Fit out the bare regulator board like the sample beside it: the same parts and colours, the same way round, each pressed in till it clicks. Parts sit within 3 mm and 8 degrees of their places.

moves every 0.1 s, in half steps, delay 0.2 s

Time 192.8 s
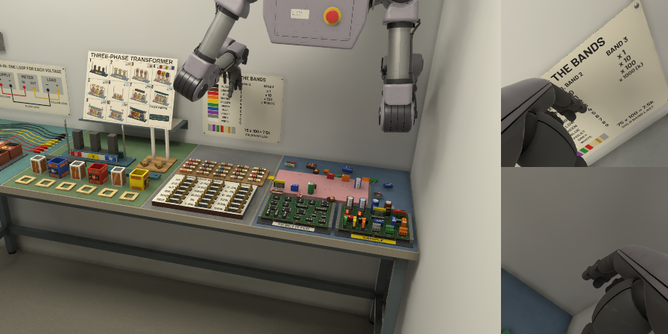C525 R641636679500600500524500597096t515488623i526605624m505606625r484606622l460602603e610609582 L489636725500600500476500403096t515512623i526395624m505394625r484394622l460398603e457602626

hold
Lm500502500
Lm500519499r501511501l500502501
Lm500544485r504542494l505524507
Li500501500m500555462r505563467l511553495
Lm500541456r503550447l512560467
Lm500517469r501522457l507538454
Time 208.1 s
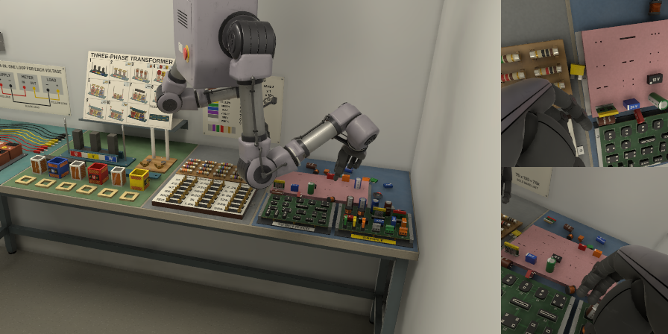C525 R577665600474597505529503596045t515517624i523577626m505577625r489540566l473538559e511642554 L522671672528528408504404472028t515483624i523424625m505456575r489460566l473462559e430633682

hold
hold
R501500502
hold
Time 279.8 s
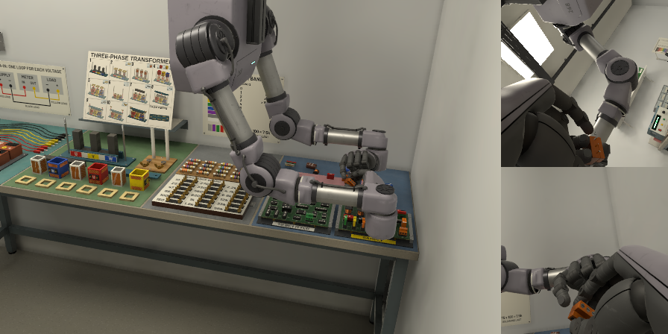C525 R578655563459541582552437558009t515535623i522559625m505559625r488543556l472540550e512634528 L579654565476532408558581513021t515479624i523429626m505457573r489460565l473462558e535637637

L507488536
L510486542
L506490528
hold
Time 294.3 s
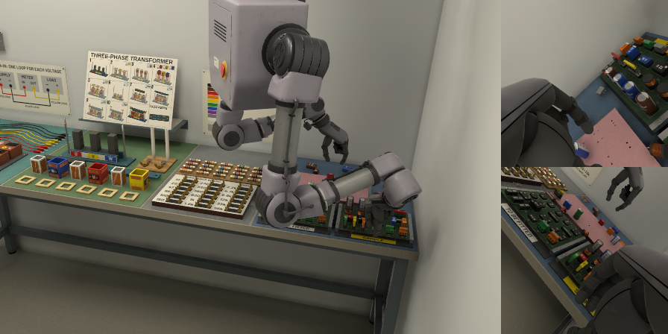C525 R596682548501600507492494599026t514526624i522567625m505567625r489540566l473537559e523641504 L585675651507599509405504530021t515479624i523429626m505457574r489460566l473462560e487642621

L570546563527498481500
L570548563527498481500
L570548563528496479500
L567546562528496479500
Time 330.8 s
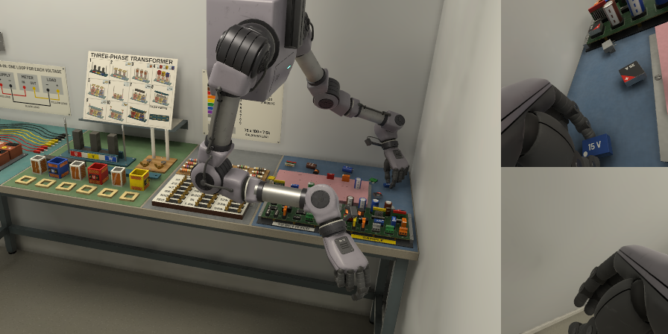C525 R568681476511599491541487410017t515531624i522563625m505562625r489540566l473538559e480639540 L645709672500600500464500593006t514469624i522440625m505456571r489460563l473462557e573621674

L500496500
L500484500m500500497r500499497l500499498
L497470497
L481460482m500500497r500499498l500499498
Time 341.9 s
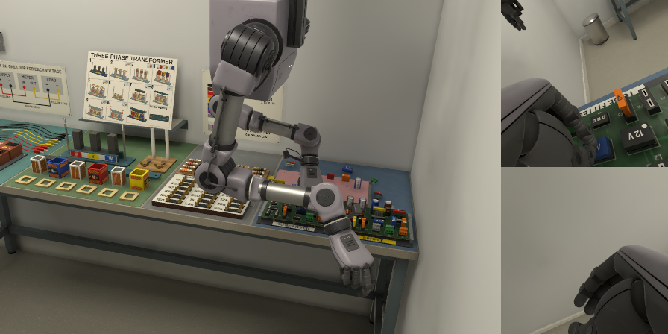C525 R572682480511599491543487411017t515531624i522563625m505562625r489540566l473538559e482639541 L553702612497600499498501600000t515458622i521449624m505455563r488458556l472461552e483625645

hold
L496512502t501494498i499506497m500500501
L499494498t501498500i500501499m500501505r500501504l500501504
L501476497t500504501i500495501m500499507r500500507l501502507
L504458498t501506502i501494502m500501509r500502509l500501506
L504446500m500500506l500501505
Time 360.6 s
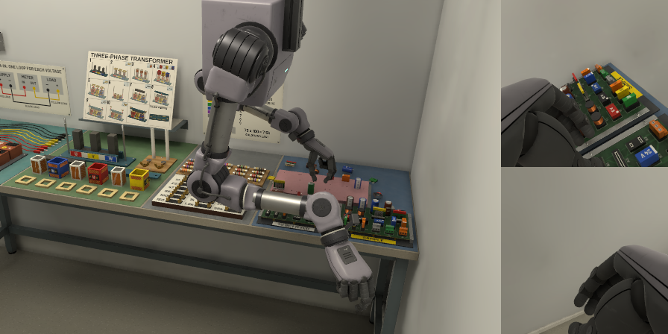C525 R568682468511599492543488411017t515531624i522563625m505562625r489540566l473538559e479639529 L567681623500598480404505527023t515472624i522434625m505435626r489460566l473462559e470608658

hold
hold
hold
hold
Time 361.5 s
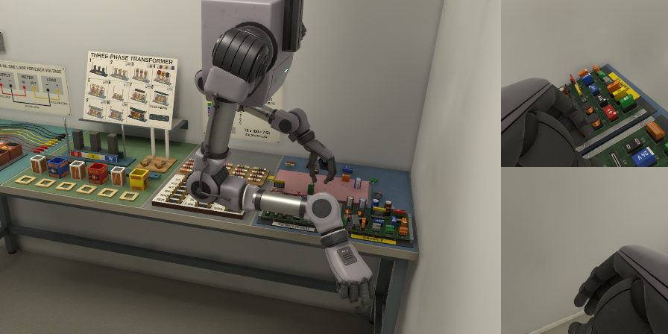C525 R568681466511599491544487411017t515531624i522563625m505562625r489540566l473538559e479639528 L568682623499598479405506531024t515472624i522434625m505434626r489460566l473462559e474607664

L535510544500536500500
L534510546500536500500
L535510548503536501500
L536510547503536501500
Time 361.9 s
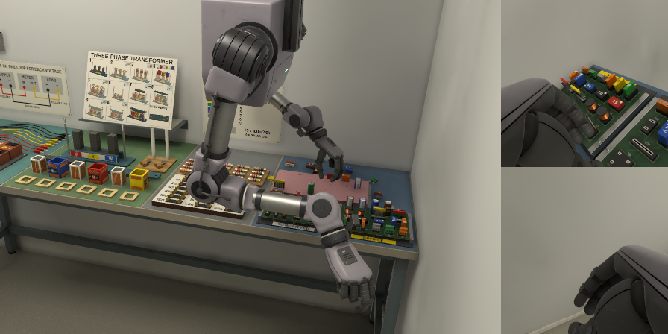C525 R568681466511599491543487411017t515531624i522563625m505562625r489540566l473538559e479639528 L575684632494598482416505553028t515474624i522432625m505432626r489460566l473462559e499597692

L534510546501536502500
L533508544501534502500
L534508546503534501500
L533508544503536501500
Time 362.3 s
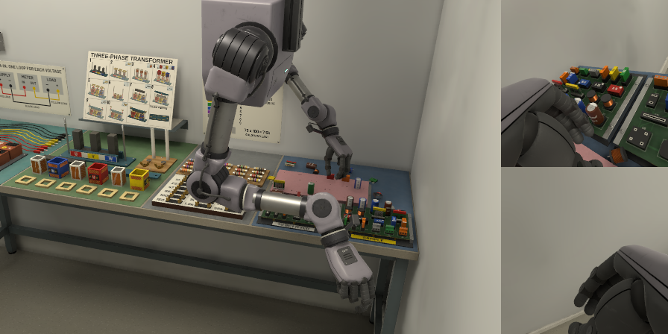C525 R568681466511599491543487411017t515531624i522563625m505562625r489540566l473538559e479639528 L583686644488598485435504576028t515474624i522432625m505432626r489460566l473462559e525584704

L533508544501536502500
L535508544499536503500
L533510544500538500500
L533510544502538499500
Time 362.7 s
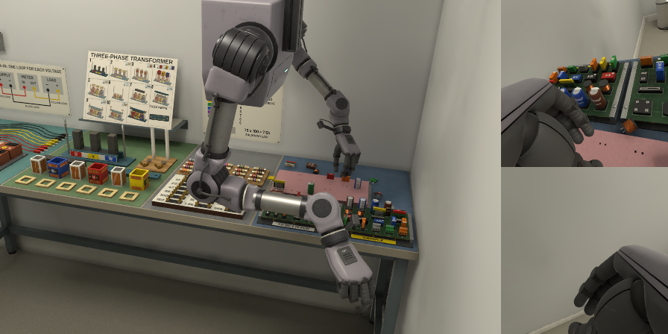C525 R568681466511599491543487411017t515531624i522563625m505562625r489540566l473538559e479639528 L591688654485598491457502590028t515474624i522432625m505432626r489460566l473462559e537584703

L534510546503536501500
L534510546503536503500
L534510546503538501500
L534510546503538501500
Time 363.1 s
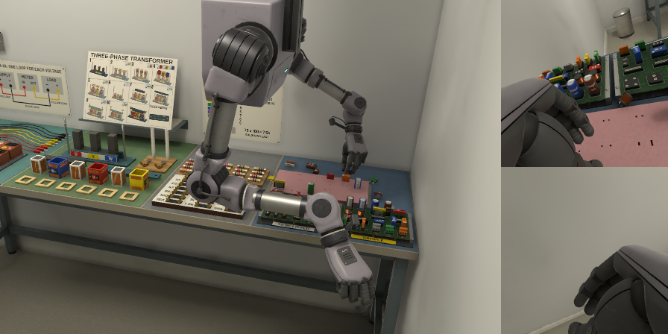C525 R568681466511599491543487411017t515531624i522563625m505562625r489540566l473538559e479639528 L598690664483598495484502599028t515474624i522432625m505432626r489460566l473462559e540598697

L534510546503536501500
L531510545503536503500
L522508530503526503500
L509504511
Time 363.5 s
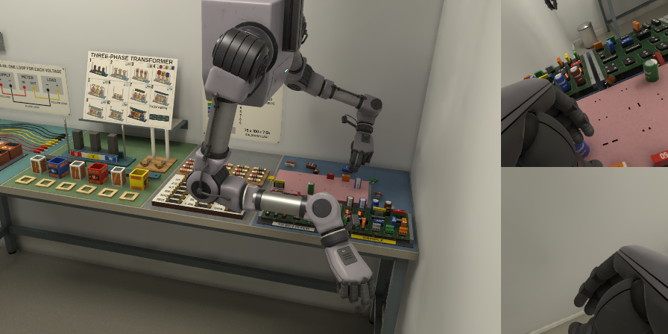C525 R568681466511599491543487411017t515531624i522563625m505562625r489540566l473538559e479639528 L606692674482598501511501599028t515474624i522432625m505432626r489460566l473462559e550610686

hold
hold
L476518500502502499500
L455534498
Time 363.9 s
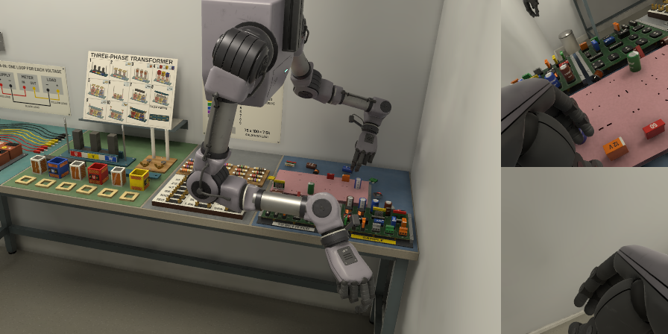C525 R568681466511599491543487411017t515531624i522563625m505562625r489540566l473538559e479639528 L608693678481598504522501597028t515474624i522432625m505432626r489460566l473462559e556614680

L457540497500502500500
L478534499
L495526498
L499520498
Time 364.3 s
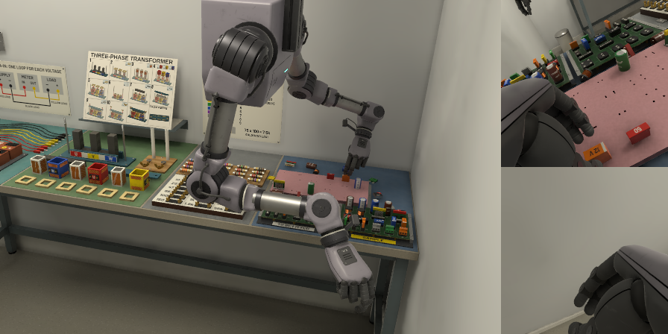C525 R568682466511599491544487411017t515531624i522563625m505562625r489540566l473538559e479639528 L602699678481598505524500597028t515474624i522432625m505432626r489460566l473462559e552615681

L500512500
hold
hold
Lt500497500i500502500m500503500
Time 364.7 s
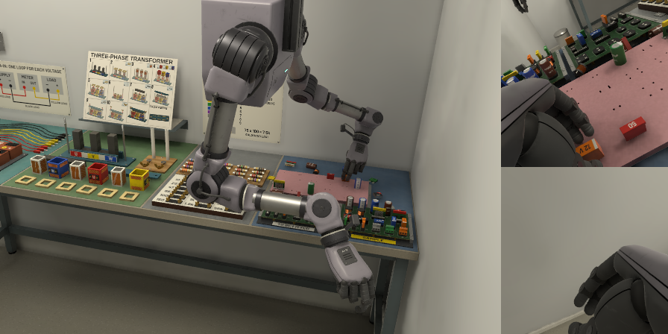C525 R568681466511599491543487411017t515531624i522563625m505562625r489540566l473538559e479639528 L601703678481598504524500597028t515474624i522432625m505432626r489460566l473462559e553618678

Lt500494500i500505500m500506500
hold
Lt500495500i500505500m500506500
Lt500496500i500505500m500506500
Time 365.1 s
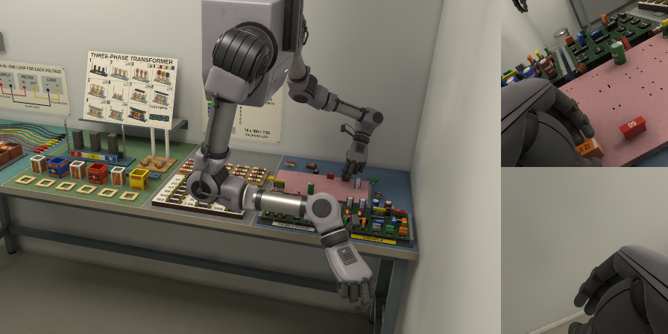C525 R568681466511599491543487411017t515531624i522563625m505562625r489540566l473538559e479639528 L601703678481598504524500597020t515471624i522435625m505436626r489460566l473462559e553617678

Lt500496500i500505500m500506500
Lt500495500i500505500m500506499
Lt500500499i499506500m500501499
Lt501484494i499508497m500509495r500500499l500500499
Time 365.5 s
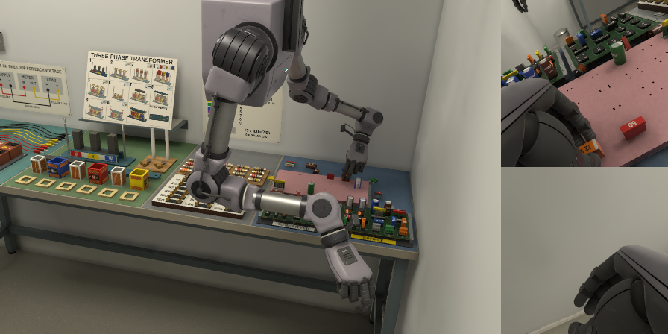C525 R568681466511599491543487411017t515531624i522563625m505562625r489540566l473538559e479639528 L601703678481598504524500597011t515467625i522441626m505441626r489460566l473462559e553617678

Lt504468485i499514493m500516491r500500497l500500497
Lt506457476i498520489m500521488
Lr500500497
Lt506460478m500521488r500500497l500500498
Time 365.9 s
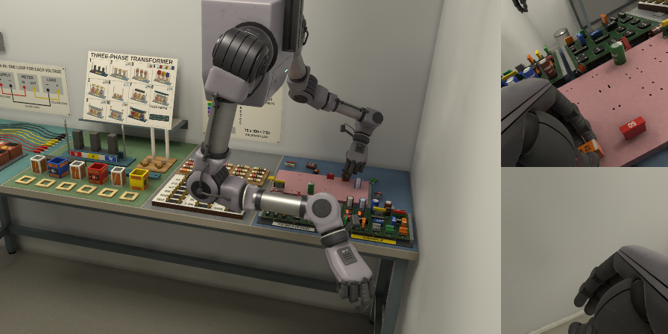C525 R568681466511599491543487411017t515531624i522563625m505562625r489540566l473538559e479639528 L601703678481598504524500597007t515465624i521442625m505442625r489460564l473462557e553617678

Ll500500498
Lt507461478r500500497l500500498
Ll500499498
L500496500r500499497l500499498
L500494500
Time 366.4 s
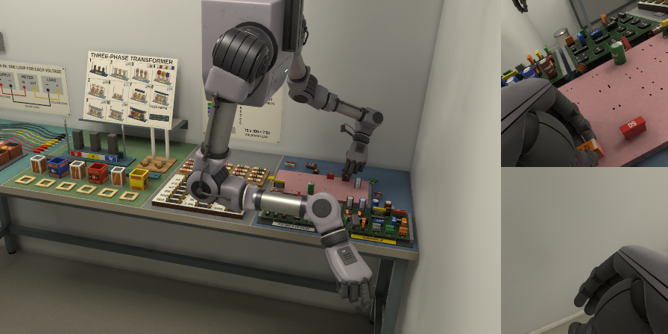C525 R568681466511599491543487411017t515531624i522563625m505562625r489540566l473538559e479639528 L601703678481598504524500597007t514464624i521442625m505442625r489460560l473462555e553618678

L499492503i498521490r500499498l500499498
L500492500
L500494500
Lr500499499l500499499
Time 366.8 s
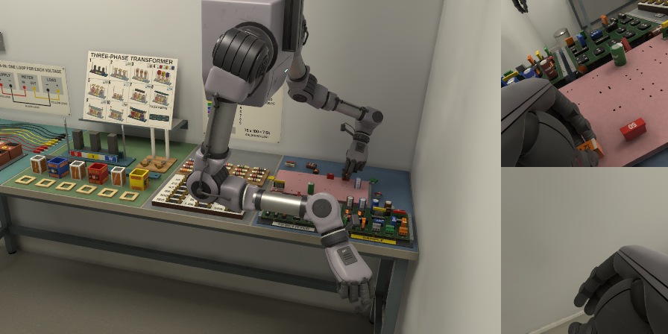C525 R568681466511599491543487411017t515531624i522563625m505562625r489540566l473538559e479639528 L601702678481598504524500597007t514464623i521442625m505442625r488459557l473461552e552617679

L500500500
hold
L500498500
L500484500
L499468498500498500500
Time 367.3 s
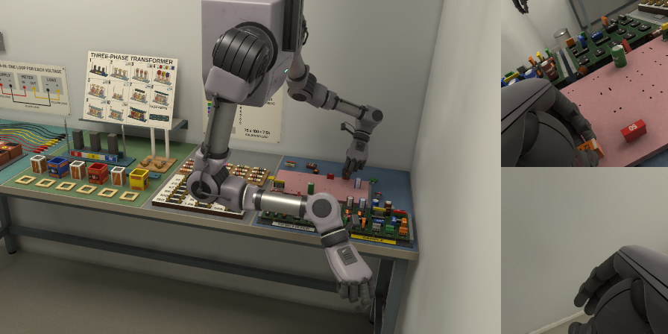C525 R568681466511599491543487411017t515531624i522563625m505562625r489540566l473538559e479639528 L601701678481598504524500597007t514464623i521442625m505442625r488458556l472460551e552616680

L492466482500486500500
L482474460500474500500
L475484445498466501500
L476492441498464501500
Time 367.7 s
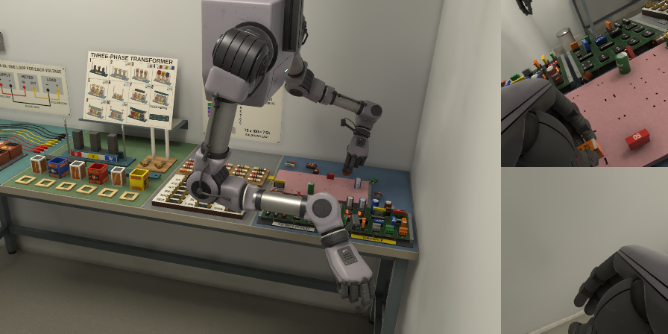C525 R568681467511599491543487411017t515531624i522563625m505562625r489540566l473538559e479639528 L601696676481598504520499598007t514464623i521442625m505442625r488458556l472460551e548612685

L476494441500462500500
L476496441499462498500
L474496442497462499500
L476496441498462501500
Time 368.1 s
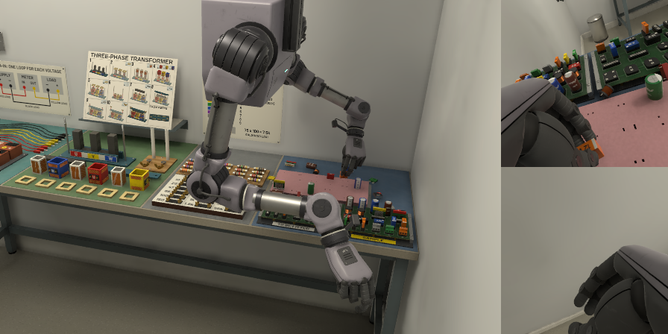C525 R568681466511599491543487411017t515531624i522563625m505562625r489540566l473538559e479639528 L595694664480598500494499600007t515464623i521442625m505442625r488458556l472460551e538604693

L476496441500462500500
L474496442499464498500
L473494440499462498500
L474494442500462500500
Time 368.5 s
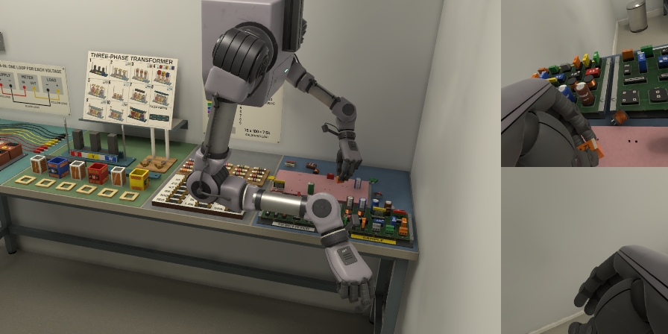C525 R568681466511599491543487411017t515531624i522563625m505562625r489540566l473538559e479639528 L590693651481598494466499594007t515464623i521442625m505442625r488458556l472460551e531598697

L475496439498462501500
L475496439500462500500
L474496442500464500500
L476496441500462500500
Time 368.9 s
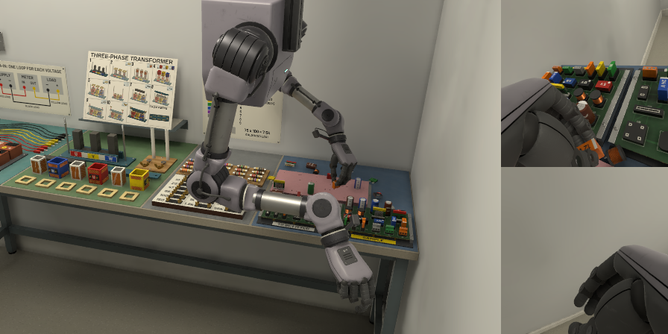C525 R568681466511599491543487411017t515531624i522563625m505562625r489540566l473538559e479639528 L584692638484598489441499581007t515464623i521442625m505442625r488458556l472460551e517602694

L476496443500462500500
L476494441502464499500
L474494442502464499500
L476496441500462500500
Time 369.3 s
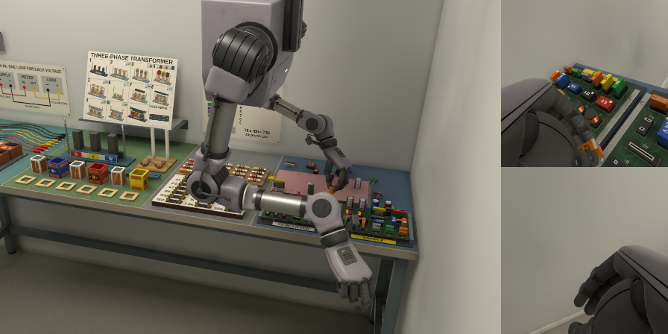C525 R568681466511599491543487411017t515531624i522563625m505562625r489540566l473538559e479639528 L579691625487598485421499561007t515464623i521442625m505442625r488458556l472460551e497614677

L476496441500462500500
L476500443502464499500t508461478i498522489r500499500
L480518456502474499500
L489536474500486500500
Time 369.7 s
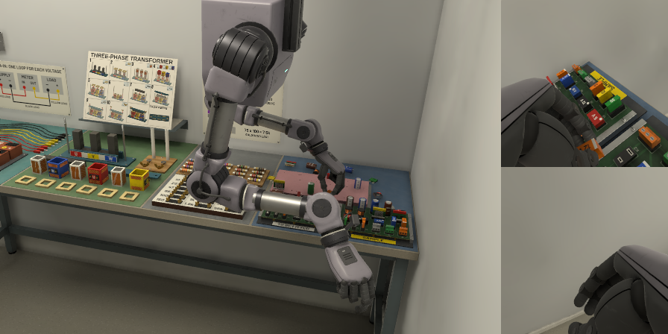C525 R568681467511599491543487411017t515531624i522563625m505562625r489540566l473538559e479639528 L574690614491598482408499540007t515464623i521442625m505442625r488458556l472460551e478622644

L496528491500494500500
hold
hold
L500500500
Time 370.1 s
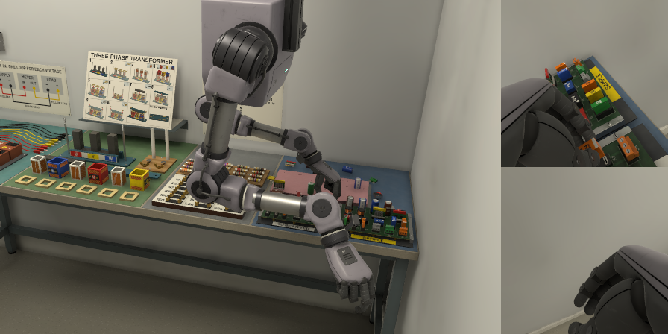C525 R568681466511599491543487411017t515531624i522563625m505562625r489540566l473538559e479639528 L570695606495598482403499524007t516464624i521442625m505443625r488457556l472460551e474622626

L500502500
L503510501498506501500
L503520501497512499500
L503520503
L501514502500504500500
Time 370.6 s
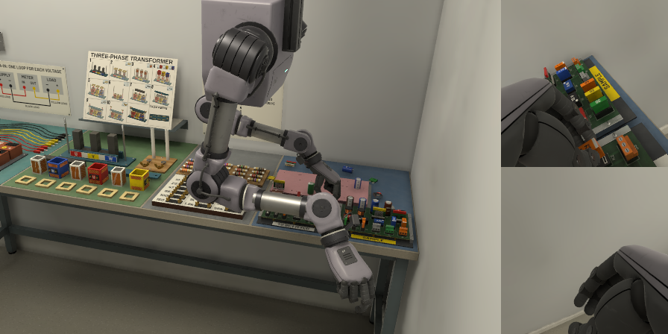C525 R568681466511599491543487411017t515531624i522563625m505562625r489540566l473538559e479639528 L571695606494598482403499526007t516464624i521442625m505443625r488457556l472460551e474622627

L500508500
L500504500
Lt506461478m500519489
hold
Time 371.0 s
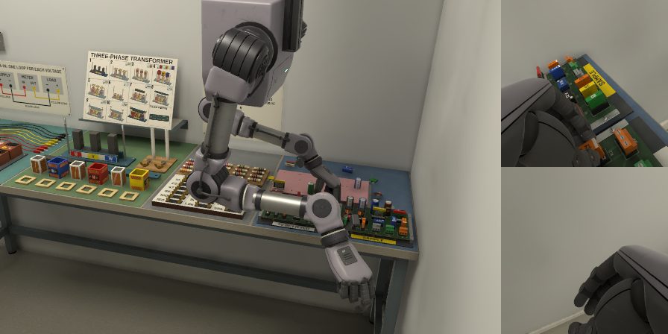C525 R568681466511599491543487411017t515531624i522563625m505562625r489540566l473538559e479639528 L571699606494598481405499530007t516464624i521442625m505443625r488457556l472460551e476623630

Lt506459476i498523488m500520488
hold
L499500498t506458475i498524488m500521488
L499502498
L499506498
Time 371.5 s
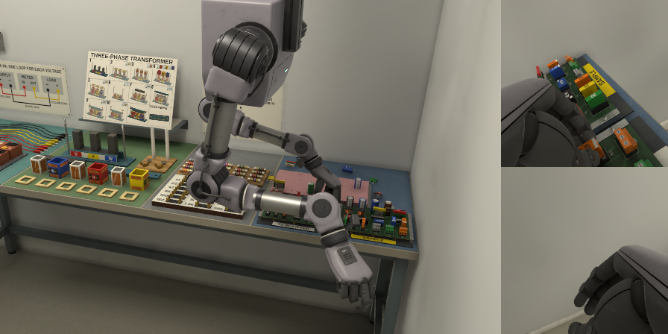C525 R568681466511599491543487411017t515531624i522563625m505562625r489540566l473538559e479639528 L571699606494598481405499530006t516464624i521442625m505443625r488457556l472460551e476623630

L500508500
L497508499
L496512500
L494514501
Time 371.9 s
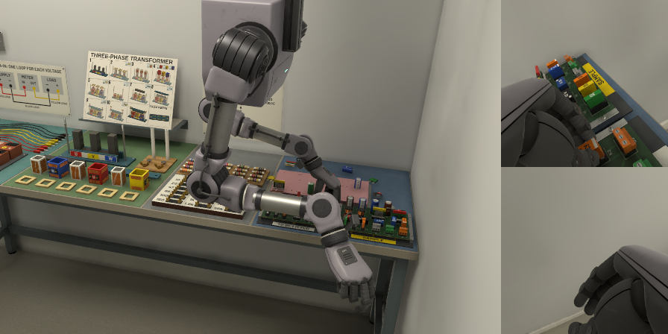C525 R568681466511599491543487411017t515531624i522563625m505562625r489540566l473538559e479639528 L571700606494598481405500530006t515464624i521442625m505443625r488457556l472460551e476623630

L493518499
L491522500
L491522500
L488526499t506458474i498523489m500522487
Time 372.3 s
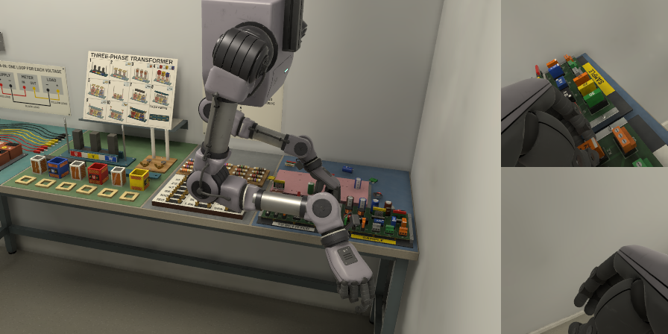C525 R568681466511599491543487411017t515531624i522563625m505562625r489540566l473538559e479639528 L571701606494598481405500530006t516464623i521442625m505443625r488457556l472460551e476623630

L488528499
L487528499
hold
hold
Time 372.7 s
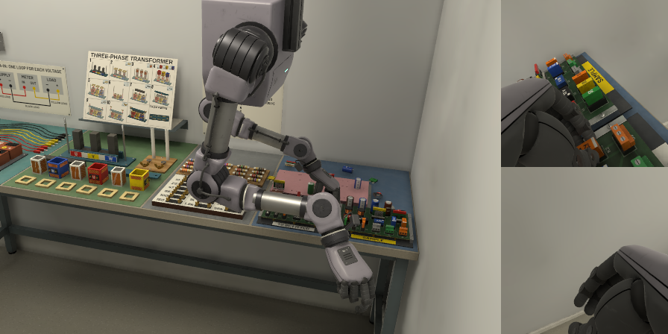C525 R568682467511599491543487411017t515531624i522563625m505562625r489540566l473538559e479639528 L571702606495598481405501530006t516464623i521442625m505443625r488457556l472460551e476623630

hold
L490520498
L495514498
L497506499
L502502499t504467483i499518492m500517491
L502500499t501488496i499506498m500506497
